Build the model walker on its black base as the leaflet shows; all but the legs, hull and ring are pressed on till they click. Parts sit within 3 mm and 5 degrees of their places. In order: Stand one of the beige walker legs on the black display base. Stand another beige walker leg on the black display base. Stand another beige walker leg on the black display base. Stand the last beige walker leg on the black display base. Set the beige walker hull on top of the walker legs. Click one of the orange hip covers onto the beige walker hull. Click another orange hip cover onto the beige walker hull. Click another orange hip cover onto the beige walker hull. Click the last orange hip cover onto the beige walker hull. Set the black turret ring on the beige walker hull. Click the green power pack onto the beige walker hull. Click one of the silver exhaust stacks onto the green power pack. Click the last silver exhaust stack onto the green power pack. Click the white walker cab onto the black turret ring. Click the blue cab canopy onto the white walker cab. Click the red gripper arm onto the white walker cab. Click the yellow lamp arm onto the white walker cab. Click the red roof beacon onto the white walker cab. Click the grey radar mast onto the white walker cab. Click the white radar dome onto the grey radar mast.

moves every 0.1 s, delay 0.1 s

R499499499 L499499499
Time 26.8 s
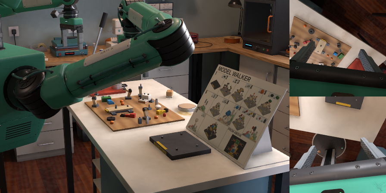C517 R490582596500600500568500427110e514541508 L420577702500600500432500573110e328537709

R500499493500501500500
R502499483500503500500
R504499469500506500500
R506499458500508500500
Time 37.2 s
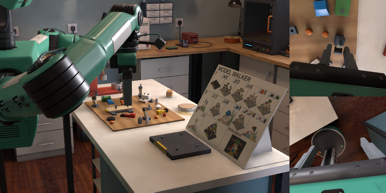C517 R487582521500600500507500400110e456551436 L475647758501600500487500599030e385574738

hold
hold
hold
L499498500500500500470
hold
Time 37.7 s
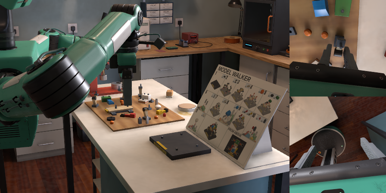C517 R487582521500600500507500400110e456551436 L475648759501600500487500599030e385575738

hold
hold
hold
hold
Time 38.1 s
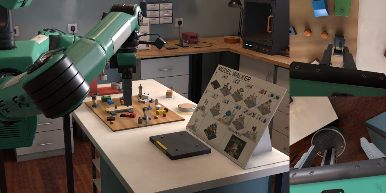C517 R487582521500600500507500400110e456551436 L475647759501600500487500599017e385575738

hold
hold
L500494498
L500484496
L502474489500502500500
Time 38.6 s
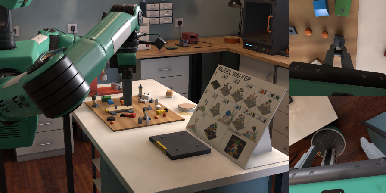C517 R487582521500600500507500400110e456551436 L475645758501600500487500599017e384574738

L506469479500504500500e502491499
L510469468500506500500e506490499
L512472459500509500500e508488498
L513477453500511500500e513489498
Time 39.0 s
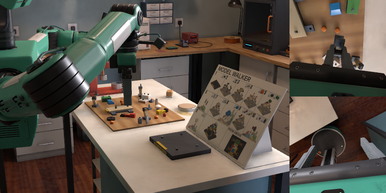C517 R487582521500600500507500400110e456551436 L479633746501600500496500600017e385570738

L515480451500512500500
L515484450500512500500
L516487448500512500500
L516489448499512500500e526487494
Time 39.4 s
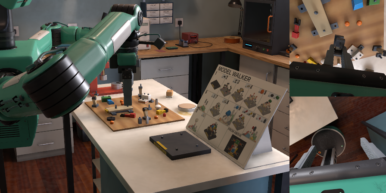C517 R487582521500600500507500400110e456550436 L485626725501600501513499599017e392567736

L515490448499512500500e527486493
L515491448500512500500e528487492
L515493448500512500500e532488490
L516494449500512500500e534488488
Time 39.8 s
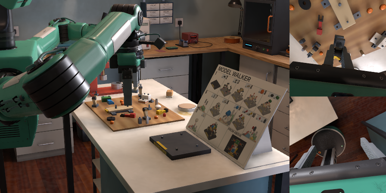C517 R487582521500600500507500400110e456550436 L492622702501600501531499595017e404561733

L516495448499511500500e535489486
L516496448499511500500e536490484
L516497448500512500500e537490482
L515497448500512500500e538491480
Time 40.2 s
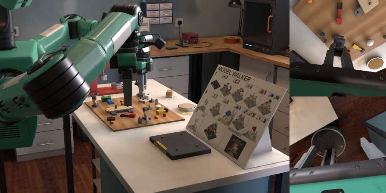C517 R487582521500600500507500400110e456551436 L500621680500600501547499588017e419556726

L515498448500512500500e538492478
L516499448500512499500e538495476
L516501448499512499500e538495473
L516501449499512500500
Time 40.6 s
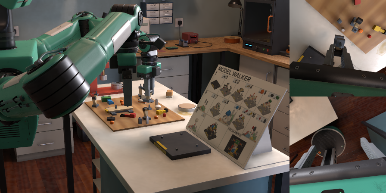C517 R487582521500600500507500400110e456550436 L507621657501600501562499579017e435553716

L516501449500512500500
L515503449500512500500e536500467
L515504449500511499500e534500465
L516505449500511499500e533502463
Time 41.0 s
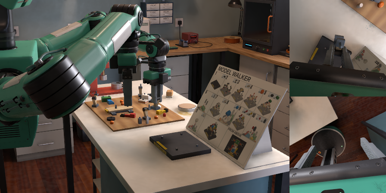C517 R487582521500600500507500400110e456550436 L514623635500600501575499567017e450552702

L516506449499512500500e532505461
L516507449499512500500e530507460
L515509450500512499500e528509459
L514511451500512499500e526511458
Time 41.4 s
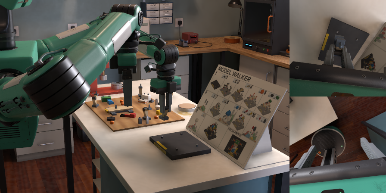C517 R487582520500600500507500400110e456551436 L521626613500600501585499552017e463554684

L514513453500511499500e523513459
L513515459499509500500e520514461
L510517466499507500500
L507518476500505499500
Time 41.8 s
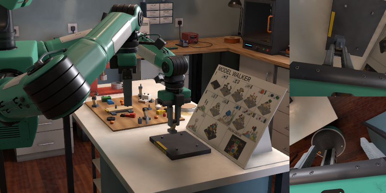C517 R487582520500600500507500400110e456550436 L527633595500600500592500540017e471560668

L504517485
L502515493
L500512497
L499508499
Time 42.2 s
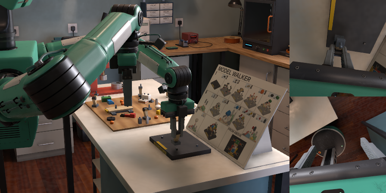C517 R487582520500600500507500400110e456550436 L528640590501600501592499538017e474564663

L499505500
L499502501
hold
hold
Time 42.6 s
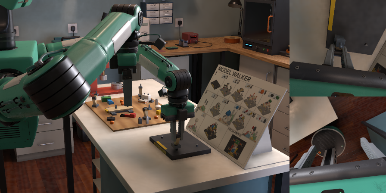C517 R487582520500600500507500400110e456550436 L528642590501600501592499538017e474565663

hold
hold
L498499501
L498499502
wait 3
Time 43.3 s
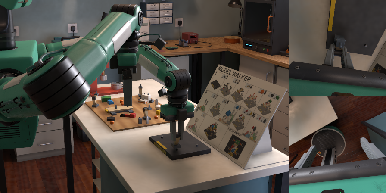C517 R487582520500600500507500400110e456550436 L528642590501600501592499538017e474565664

L500500500
L501501500
L502502500
hold
L499501500
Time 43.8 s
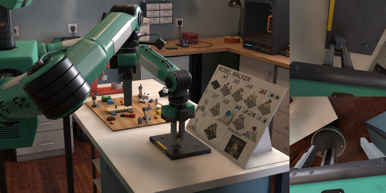C517 R487582520500600500507500400110e456550436 L529642590501600501592499538017e474566663

L498502500
L499504501
L499504501
L499504501
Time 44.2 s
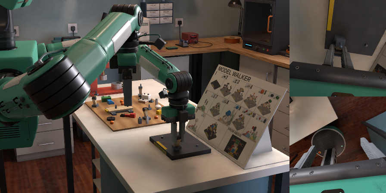C517 R487582520500600500507500400110e456550436 L529644590501600501592499538017e474567663

L499503501
L499502501
hold
hold
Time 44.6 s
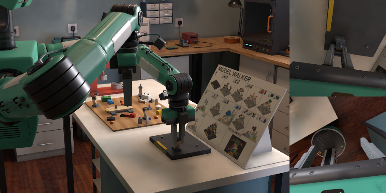C517 R487582520500600500507500400110e456550436 L529645590501600500592499538017e474568663

L499499501
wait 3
L499499501500500500510
L499499501500500500509
hold
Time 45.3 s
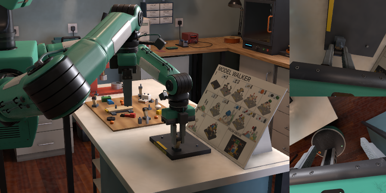C517 R487582520500600500507500400110e456550436 L529645590501600501592499538026e474568663

L499499500
hold
L499492500
L498483501
L497473505
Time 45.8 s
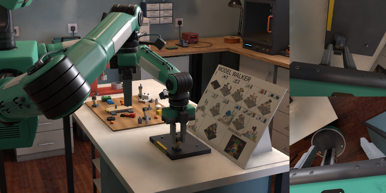C517 R487582520500600500507500400110e456550436 L529642590501600501592499538026e474566663

L495466511
L491466523500499500500e490480520
L488470536500498500500e485480531
L486476544499497500500e481485539
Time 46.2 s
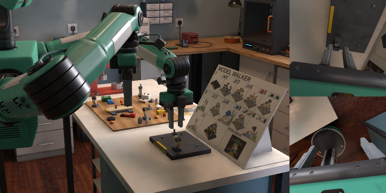C517 R487582520500600501507501400110e456550436 L526628599501600501592499539026e469558672

L485481548499496500500e479489540
L484486549500495501500
L483489549501495501500
L483492550500496500500
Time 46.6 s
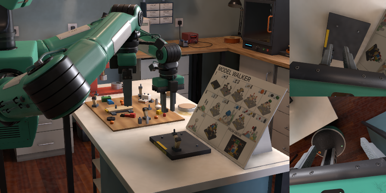C517 R487582520500600501507500400110e456551436 L520622620501600500589499545026e459554690

L484494550500496500500e472498537
L484496551500496500500e472500534
L483497550500496501500e471503533
L483499550500495501500e470504531
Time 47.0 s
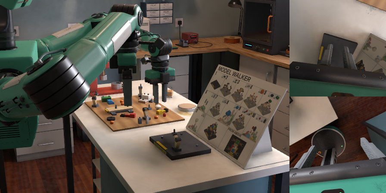C517 R487582520500600501507501400110e456551436 L513620641501600500586499551026e447554706

L484501550500495500500e469504529
L484502550500496500500e468507528
L483504550501496500500e469508525
L484505548501496500500e470508522
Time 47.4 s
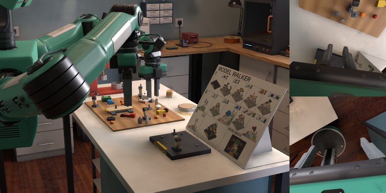C517 R487582521500600500507500400110e456551436 L507622663501600500583499556026e432557719

L486507544500496500500e472509519
L487509539500497500500e475509516
L489510534500497500500
L492511524
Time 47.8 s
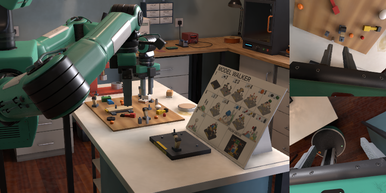C517 R487582521500600500507500400110e456551436 L502625680501600500580499560026e420561727

L494514516
L496513509
L498511504
L499506500
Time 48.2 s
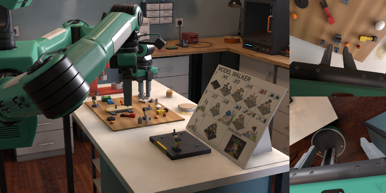C517 R487582521500600500507500400110e456551436 L500631685501600500579499561026e418564729

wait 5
L499499499
hold
hold
hold
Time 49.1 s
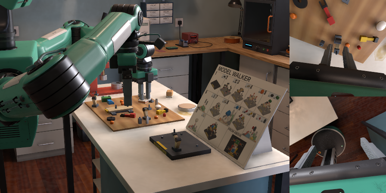C517 R487582521500600500507500400110e456551436 L500632685501600500579499561026e418564728

L500506499500500500504
L501514499
L501521500
L500525500e507507498
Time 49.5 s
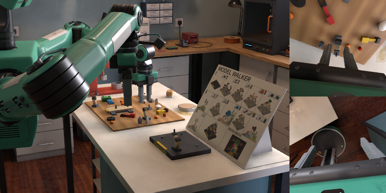C517 R487582521500600500507500400110e456551436 L501637684501600500579499561030e419566728

L499525499e506505498
L499520500
L499514500
L499508500
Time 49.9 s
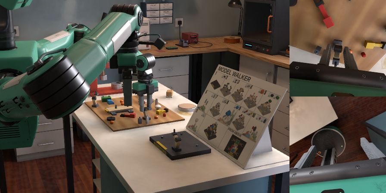C517 R487582521500600500507500400110e456551436 L501647684501600500579499561030e421568728

L499503500
hold
hold
L499499499500500500470
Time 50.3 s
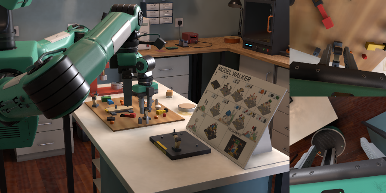C517 R487582521500600500507500400110e456551436 L501648684501600500579499561030e421569728

hold
hold
L499499500
L499497500
L499490500
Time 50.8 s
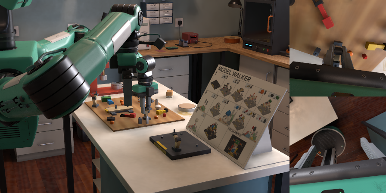C517 R487582521500600500507500400110e456551436 L501648684501600500579499561017e421569728

L500480499
L503472494
L507468487500501500500
L515472475500503500500e521486487
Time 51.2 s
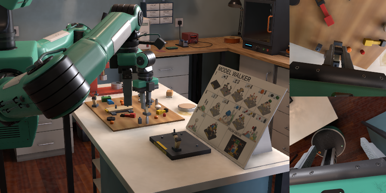C517 R487582521500600500507500400110e456551436 L502639683501600500579499561017e422565727

L522478465500505500500e533486479
L526486459501506500500e538490475
L527491458500507500500e538493473
L526495457500507500500
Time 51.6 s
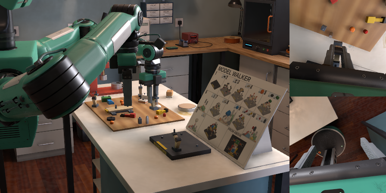C517 R487582521500600500507500400110e456551436 L512631668501600500584499555017e436560717

L526498457500506499500
L526501458500506499500
L527503458499507500500e534503466
L525506461499507500500
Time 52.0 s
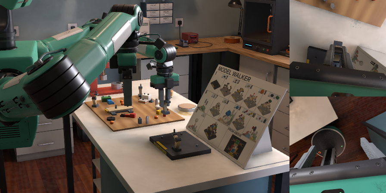C517 R487582521500600500507500400110e456550436 L523630649500600500589500546017e452561703

L522509464500506499500
L519511469500504499500
L515512475500503499500
L510513483
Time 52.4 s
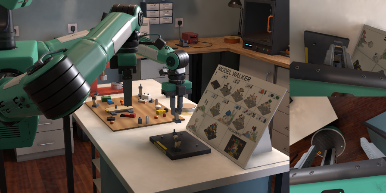C517 R487582520500600500507500400110e456550436 L533635634500600500592500539017e462565691

L505513491e509507488
L502511496e505505493
L501508499e504505495
L500506500
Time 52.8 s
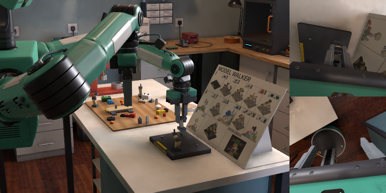C517 R487582520500600500507500400110e456551436 L535640630501600500592499538017e464567688

L499503501
L498501501
hold
hold
